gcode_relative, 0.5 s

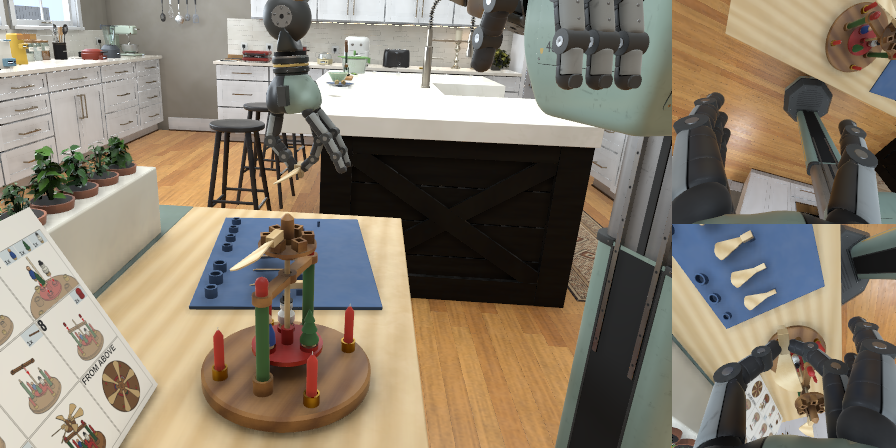R 495 -210 279, -8 5 -100, -86 50 9, 5, tips 0 -12 144, 23 78 145, 0 11 146, -23 81 144. L 418 300 479, 0 0 -100, 0 -100 0, 126, tips 0 76 145, 23 -74 147, 0 -74 147, -23 -74 147. Base. Camera 683 680 493, -26 -90 -34, -96 27 3

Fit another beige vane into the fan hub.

T1 G91 G1 X22.7 Y124.7 Z24.7 A0.6 B0.5 C26.7 S0.0
T2 G91 G1 X0.0 Y1.2 Z-0.3
